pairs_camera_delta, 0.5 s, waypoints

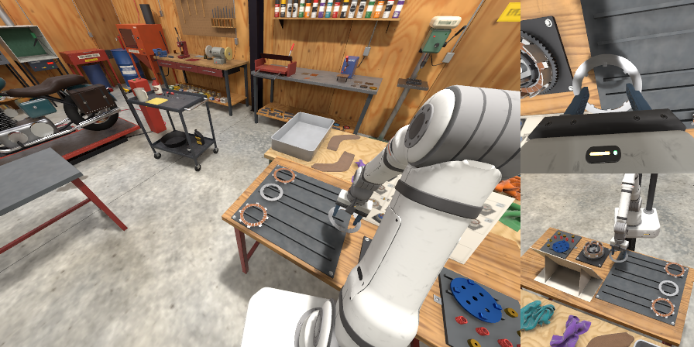R 348 180 711, 0 74 68, -83 -38 41, 69. Base. Camera 1584, 0 -74 -68

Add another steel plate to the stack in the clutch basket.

position x=+88 y=+50 z=-77 rotation rx=-0.2 ry=-0.9 rz=-0.7 grip=+4 | base forward=+0 left=+0 turn_left=+0.0
